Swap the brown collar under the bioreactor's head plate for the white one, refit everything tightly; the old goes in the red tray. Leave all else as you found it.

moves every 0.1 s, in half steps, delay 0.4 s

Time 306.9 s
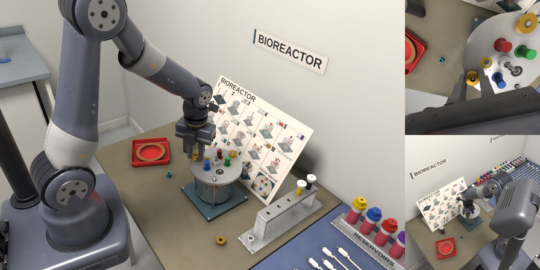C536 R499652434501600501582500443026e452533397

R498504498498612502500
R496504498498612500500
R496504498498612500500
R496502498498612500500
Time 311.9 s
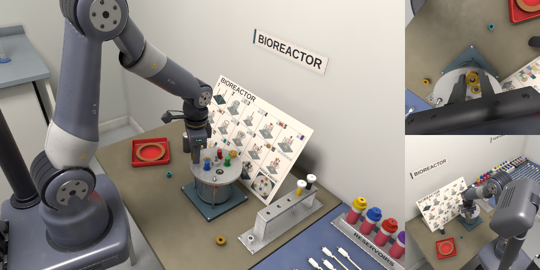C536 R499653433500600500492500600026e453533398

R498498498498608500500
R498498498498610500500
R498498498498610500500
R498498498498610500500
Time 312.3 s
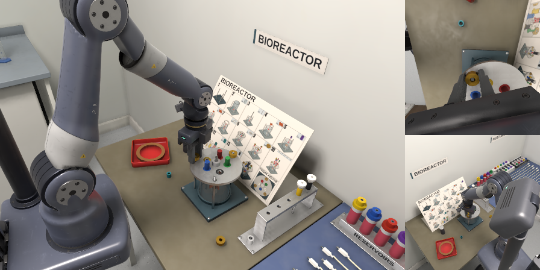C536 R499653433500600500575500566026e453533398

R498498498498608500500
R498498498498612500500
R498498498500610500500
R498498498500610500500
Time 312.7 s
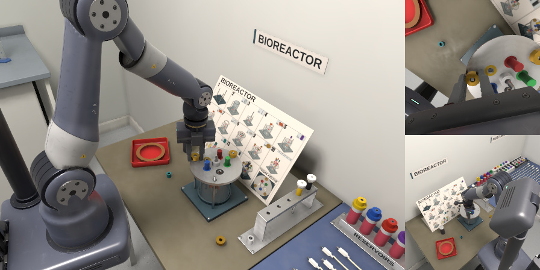C536 R499653433500600500600500500026e453533398

R498498498498610500500
R498498498498608500500
R498498498498610500500
R498498498498612500500
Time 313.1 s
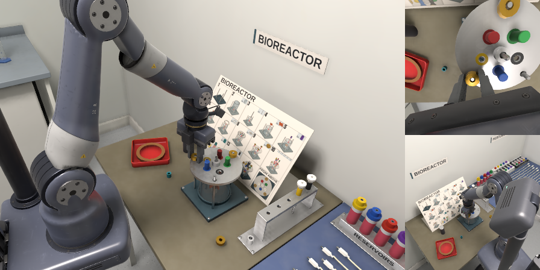C536 R499653433500600500569500428026e453533398

R498498498498610500500
R498498498498610500500
R498498498498602500510
R498496498498566502506
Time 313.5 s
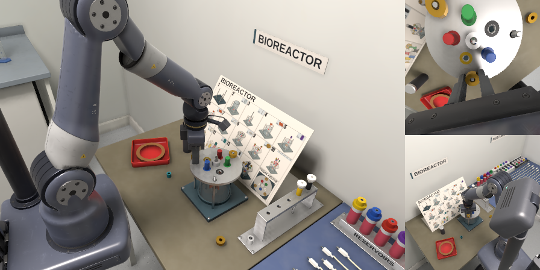C536 R499653433500600501494501400026e453533398

hold
hold
hold
hold
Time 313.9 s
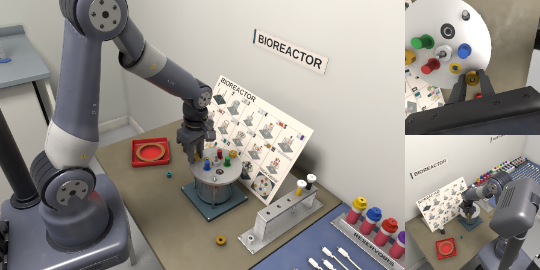C536 R499653433501600501424501435031e452533398

R500500498500454500500
R500500498502410500500
R500500500502392500500
R500500498500390500500
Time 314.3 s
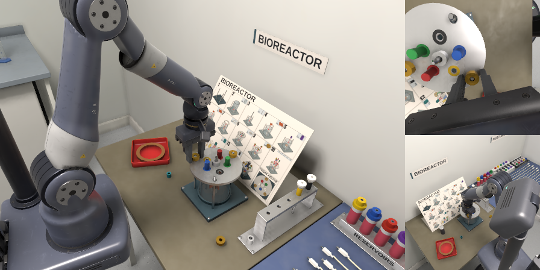C536 R498652433500600500418500443032e453533398

R500498498500390500500
R500498498502390500500
R500498498502390500500
R500500498500390500500
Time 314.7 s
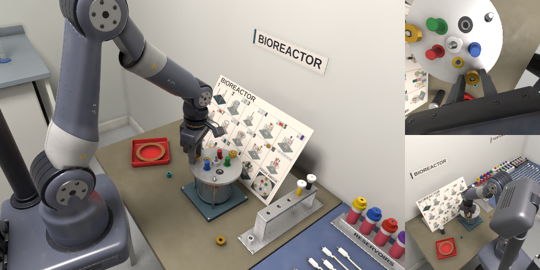C536 R499653433500600500477500403032e453533398

R500500498500390500500
R500500498500392500500
R500498498500390500500
R498498500500390502500
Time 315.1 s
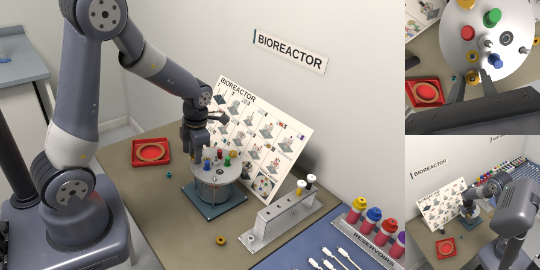C536 R499653433500600500547500412032e452533398

R498500500502390502500
R500500498502390500500
R500498496500390500500
R500498498500390500500
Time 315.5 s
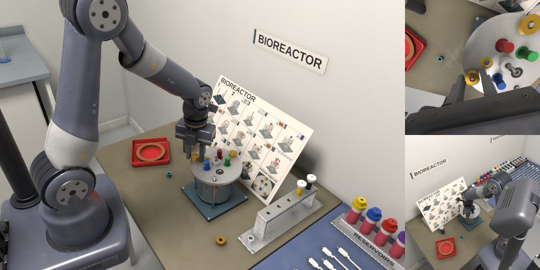C536 R499653433500600500597500474032e452533398

R500500500502392500500
R500500498502390500500
R500500498500392500500
R500498498500392500500
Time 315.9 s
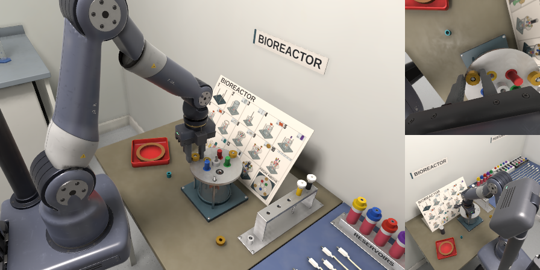C536 R498652433500600500584500554032e453533398

R500498498502392500500
R500500498502400500500
R500500498500436500500
hold
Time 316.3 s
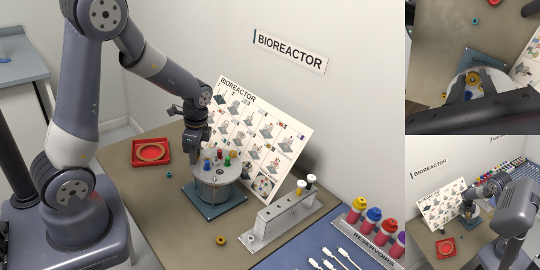C536 R499653433500600500508500600032e453533398

hold
R500498498500500500468
hold
hold
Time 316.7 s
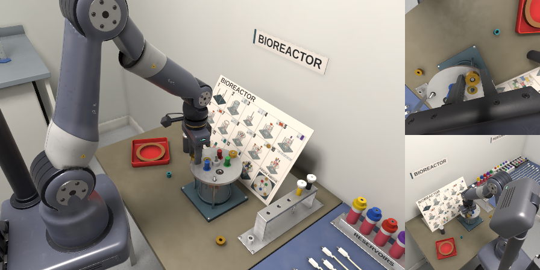C536 R499653433500600500460500592032e453533398

hold
hold
hold
R500500500500546500500
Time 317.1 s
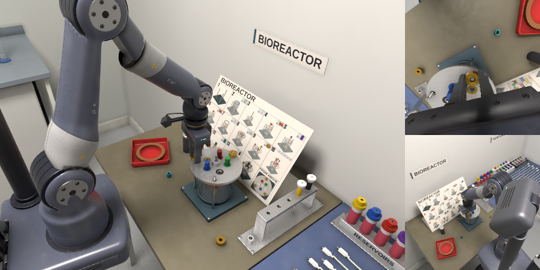C536 R499653433500600500460500592025e452533398

R500500500500592500500
R500500498500608500500
R500500498500610500500
R500500498500608500500
R500500498498610500500
R500498498498610500500
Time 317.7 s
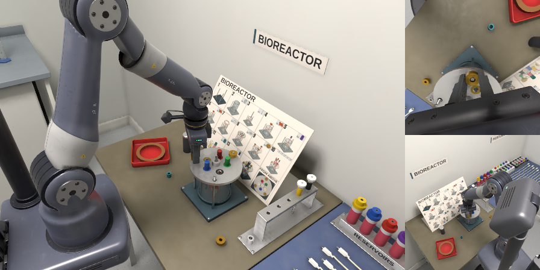C536 R499653433500600500492500600024e453533398

R500498498498608500500
R500498498498610500500
R500498498498608500500
R498498498498610500500
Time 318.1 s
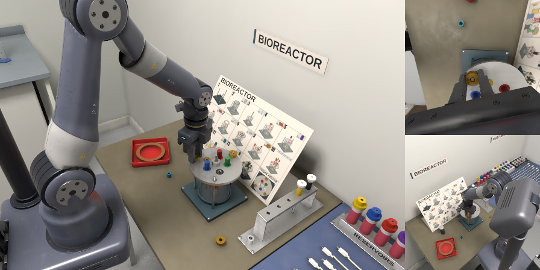C536 R499653433500600500575500566024e453533398

R498498498498608500500
R498498498498610500500
R498498498498610500500
R498498498498608502500
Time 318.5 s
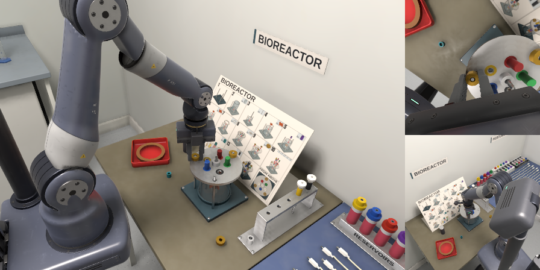C536 R499653433500600501600500500024e453533398

R498498498498608502500
R498498498498610502500
R498498498498610500500
R498498498498610500500
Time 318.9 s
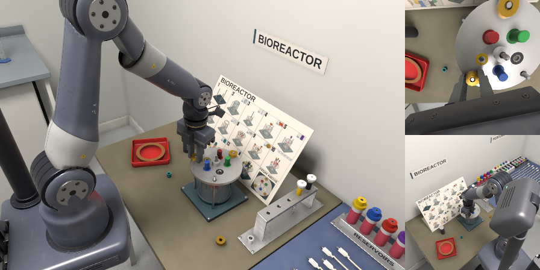C536 R499653433501600501568500427024e452533398

R498498498498608502500
R498498498498608502500
R498498498498604502510
R498498498498564502508
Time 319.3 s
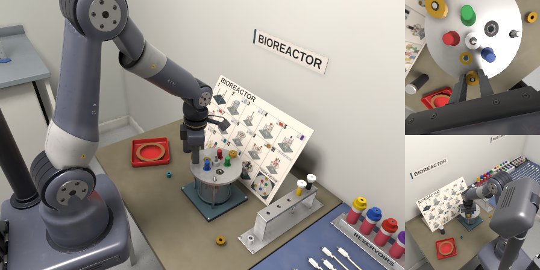C536 R499653433501600501483501402024e452533398

R498498500498522502500
R500498498500504500500
R500500498
hold
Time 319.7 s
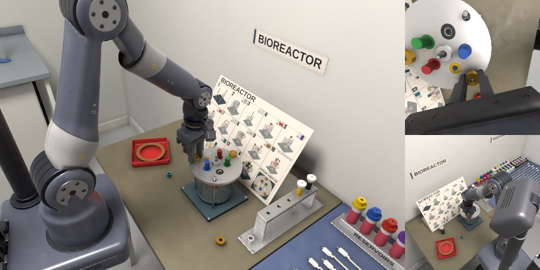C536 R499653433501600501424501435026e452533398

hold
hold
R500498498500454500500
R500498498500408500500
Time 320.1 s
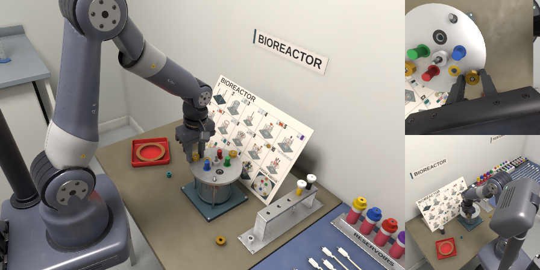C536 R499653433500600500417500444032e452533398

R500498498500390500500
R500500498500392502500
R500500498500390502500
R500500498502390500500
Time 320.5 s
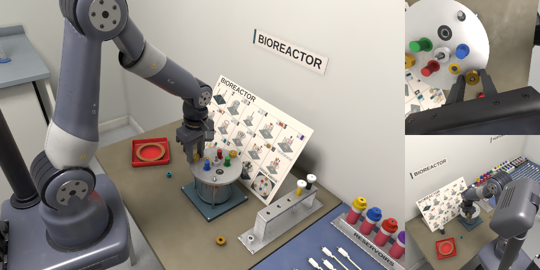C536 R499653433500600500433500426032e453533398

R498498498502392500500
R498498498500392500500
R500498500500392500500
R500500500500390500500
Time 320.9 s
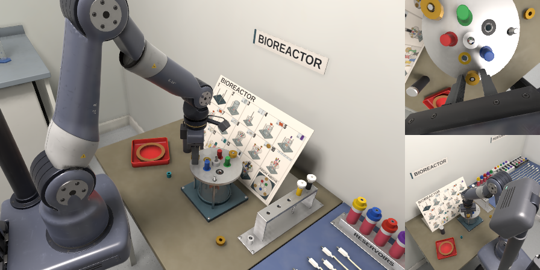C536 R499653433500600500519500402032e453533398

R500500498500390500500
R500500498500390502500
R500498498502390502500
R500498498502392500500
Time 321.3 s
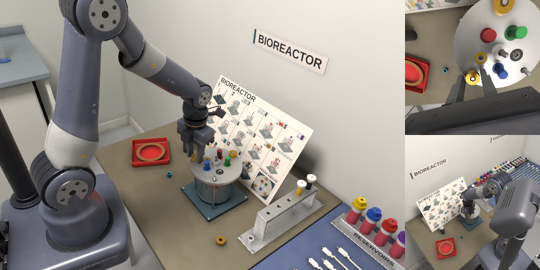C536 R499653434500600500584500446032e452533398

R500500498502392500500
R500500498500390500500
R500500498500390500500
R500498498502390500500
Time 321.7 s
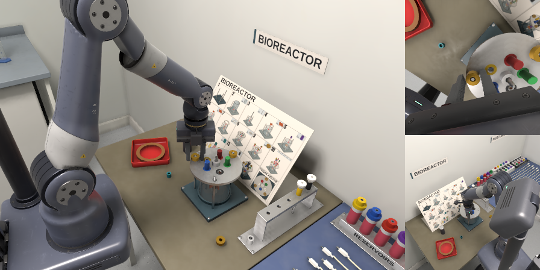C536 R499653433500600500599500515032e453533398

R500498498502390500500
R500498498500392500500
R500500498500392500500
R500500498502398500500
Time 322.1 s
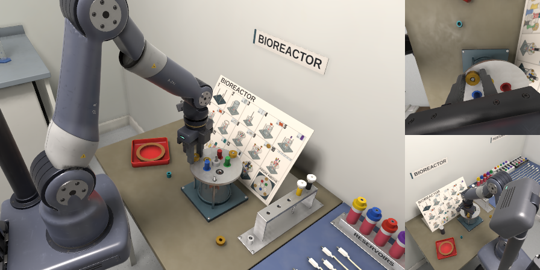C536 R499653433500600500556500583032e453533398

R500500498502436500500
R500498498500476500500
hold
R498500500500500500468
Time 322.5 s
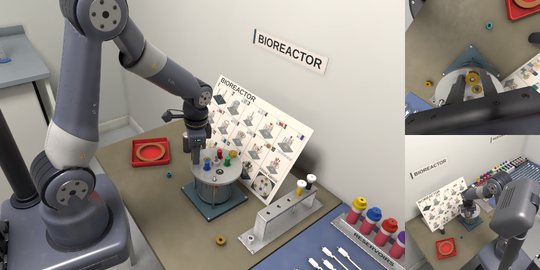C536 R499653433500600500479500598032e453533398

hold
hold
hold
hold
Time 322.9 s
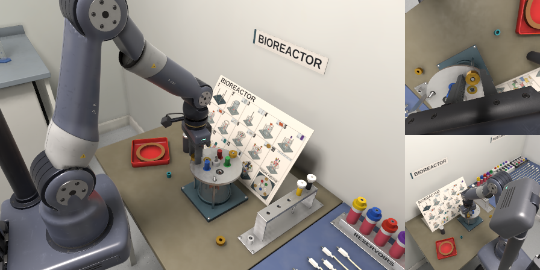C536 R499653433500600500460500592028e453533398

hold
R500498498500546500500
R500498498500592500500
R500498498500608500500
R500498498500608500500
R500498498500610500500
